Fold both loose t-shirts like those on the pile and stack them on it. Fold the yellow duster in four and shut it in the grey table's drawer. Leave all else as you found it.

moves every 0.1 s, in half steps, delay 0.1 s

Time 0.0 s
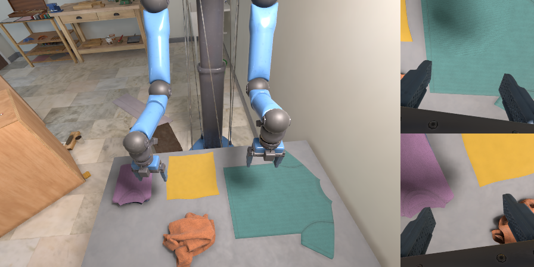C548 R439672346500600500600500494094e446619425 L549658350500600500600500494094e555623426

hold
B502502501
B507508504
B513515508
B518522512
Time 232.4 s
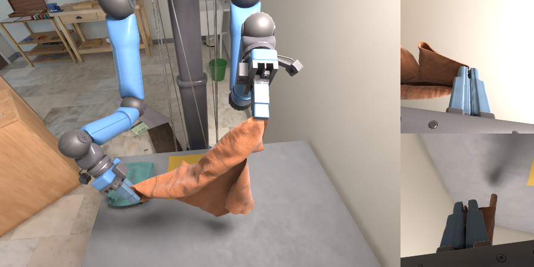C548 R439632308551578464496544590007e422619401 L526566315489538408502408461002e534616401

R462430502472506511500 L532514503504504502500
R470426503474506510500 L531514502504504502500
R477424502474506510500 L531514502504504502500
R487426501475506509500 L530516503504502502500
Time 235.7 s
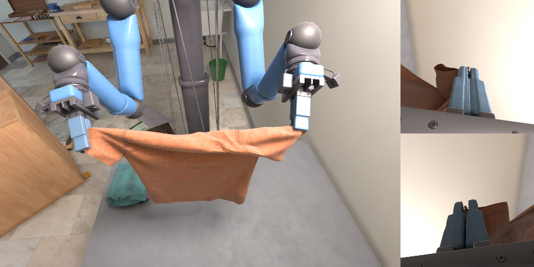C548 R437576310531546417497588547007e426618399 L551575317480545413502412453002e552618407

L515502502500502503500 B499544500
B498549500
B498552500
B498552500
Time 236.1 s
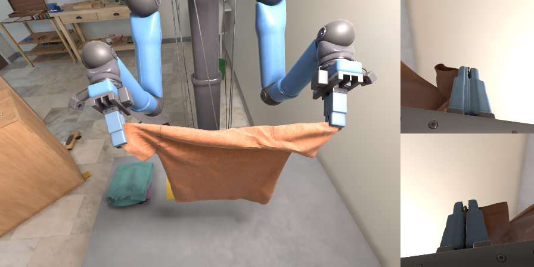C548 R458576312531546417496588547007e447618401 L573576319479545413503412453002e573618409

B499551500
B499547500
B499541500
B499533500
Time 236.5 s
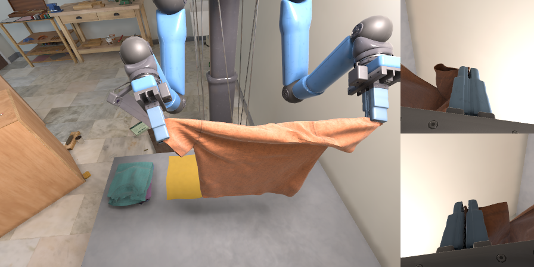C548 R479576314531546417496588547007e468618403 L593576321479545413503412453002e593618411

B499524500
B499514500
hold
hold
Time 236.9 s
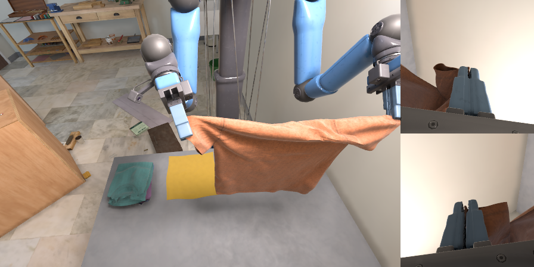C548 R487576315531546417496588547007e475618404 L601576322479545413503412453002e600618412

hold
hold
hold
hold
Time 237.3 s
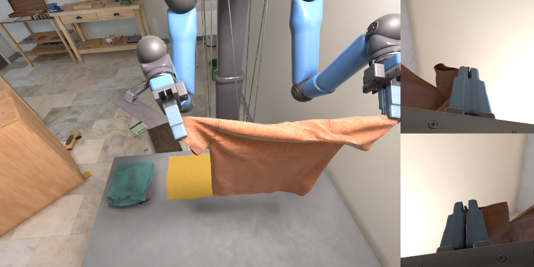C548 R484576315531546417497588547007e474618404 L599576322479545413503412453002e600618412

hold
hold
hold
hold
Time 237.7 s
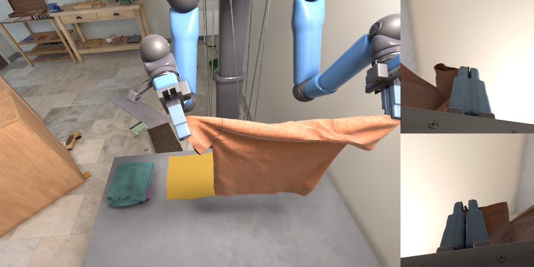C548 R485576315531546417497588547007e475618404 L600576322479545413503412453002e600618412

hold
hold
hold
hold
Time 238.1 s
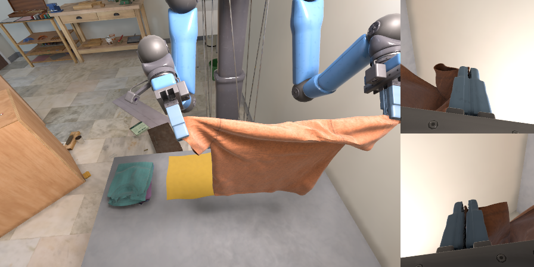C548 R485576315531546417496588547007e475618404 L600576322479545413503412453002e600618412

hold
hold
hold
hold
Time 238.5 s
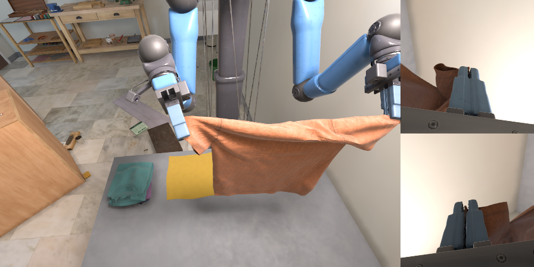C548 R485576315531546417497588547007e475618404 L600576322479545413503412453002e600618412

hold
hold
R505508490 L505508490500496497500
R510520478 L510520478502492496500
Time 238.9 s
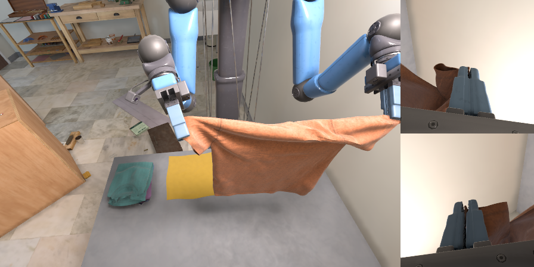C548 R486577314531546417496588547007e475618404 L600577321481546413503412453002e600618412

R515534465501498499500 L515532465502486493500
R517542456 L519542456502482490500
R520546453501498499500 L520546450503482489500
R521546452501498499500 L521546452503482489500
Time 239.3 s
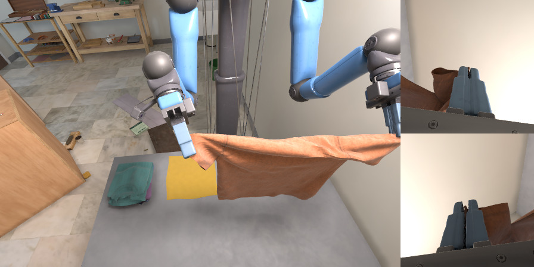C548 R489585305532547418497588548007e477619405 L604585312493548413503413452002e597619413

R522546453501498499500 L522544453502480490500
R521546454501500499500 L524546455501480489500
R519546456501500499500 L522546456501482489500
R521546454501498499500 L522546456502482490500
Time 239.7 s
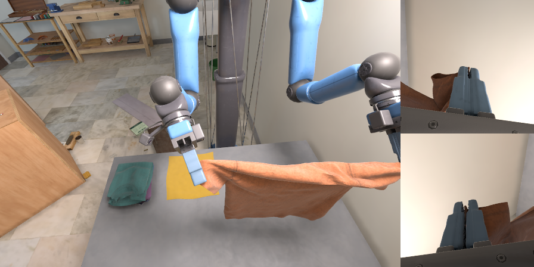C548 R494596295534548419497587550007e479618404 L609596302509550414503413450002e594619412

R524546452501498499500 L525546450502482490500
R527548449503496497500 L525548448503482489500
R527548446 L527550446503482489500
R527548446501498499500 L527548446502482490500
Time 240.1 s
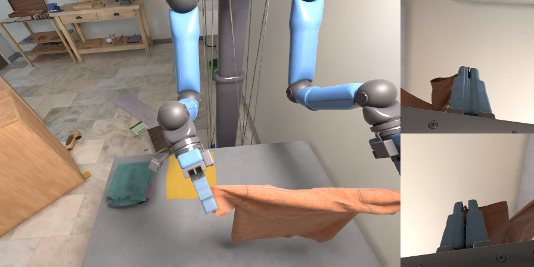C548 R500607284536549421497586551007e481617400 L615607290525550417503414449002e593617408

R524550455503496497500 L524548455502484490500
R517548466 L520548469503484492500
R509550484501498499500 L514552485502488493500
R503552503501498499500 L505554503503492495500
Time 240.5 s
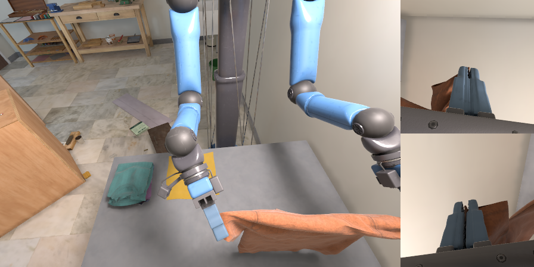C548 R504618276539550423497585553007e482615397 L619618283537550422503415447002e592615404

R499556523503500500500 L500558524
R498558537503500500500 L499558538503498500500
R499558547503500500500 L499558547503498500500
R497556551503500500500 L499556550503500500500
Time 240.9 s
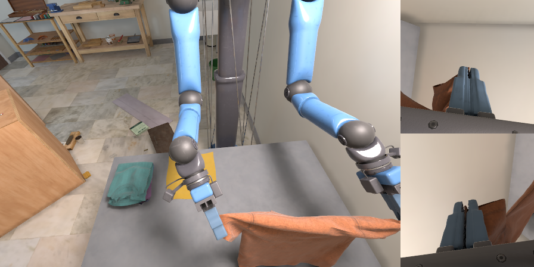C548 R504631282539552424497584555007e481619405 L619631290539552424503417445002e591619412

R497552551503500500500 L499554550503500500500
R497548551 L499550550
R497546551501500499500 L497544551
R497544554 L497544554501500499500
